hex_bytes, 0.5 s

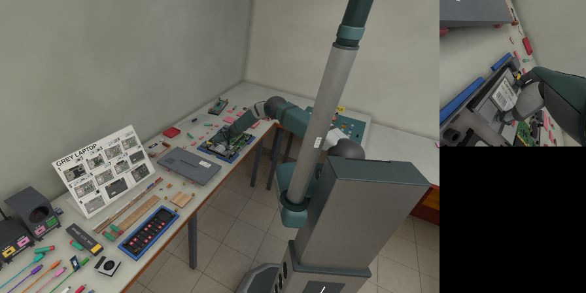R 59 908 1257, 19 93 30, -86 1 52, 46, tips 15 6 125, 15 90 126, 6 44 72. Base. Camera 1737, 3 58 81, 100 -5 0

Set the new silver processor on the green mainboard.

76B7D364B80080080069B7FD75F7F37FB8917EC800801827800800800
